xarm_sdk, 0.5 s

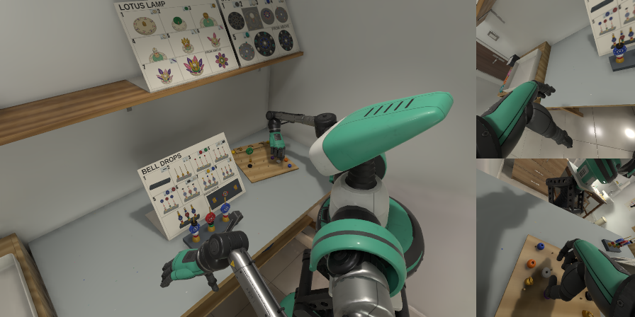R 364 -590 45, 1 0 -100, -49 87 -1, 20, tips 17 22 106, 17 71 108, 6 43 74, -10 41 66, -22 39 59. L 415 299 232, -1 0 -100, -100 0 1, 96, tips 15 12 123, 21 -106 124, 4 -106 125, -13 -107 122, -28 -104 102. Base. Camera 180 654 883, 26 -78 -56, -95 -31 0
right.set_servo_cartesian([363.8, -589.9, 44.7, -179.7, 0.8, -150.7])
right.set_gripper_position(180)
right.move_thumb(17.0, 21.9, 106.4)
right.move_index(16.7, 71.3, 108.0)
right.move_middle(6.2, 43.2, 74.2)
right.move_ring(-9.7, 40.6, 65.7)
right.move_little(-21.6, 39.3, 59.4)
left.set_servo_cartesian([415.0, 298.5, 231.5, 179.6, 0.3, -90.0])
left.set_gripper_position(850)
left.move_thumb(15.1, 12.0, 123.1)
left.move_index(21.1, -105.7, 124.2)
left.move_middle(4.0, -106.2, 125.3)
left.move_ring(-12.5, -106.9, 121.6)
left.move_little(-28.1, -104.4, 102.2)
base.move(0.0, 0.0, 0.0)

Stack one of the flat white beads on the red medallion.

right.set_servo_cartesian([363.1, -592.2, 37.3, -179.2, 0.2, -150.4])
right.set_gripper_position(183)
right.move_thumb(17.1, 22.0, 106.4)
right.move_index(16.6, 71.4, 107.9)
right.move_middle(6.3, 43.2, 74.3)
right.move_ring(-9.8, 40.6, 65.8)
right.move_little(-21.5, 39.3, 59.5)
left.set_servo_cartesian([415.0, 298.8, 231.3, 179.6, 0.2, -90.0])
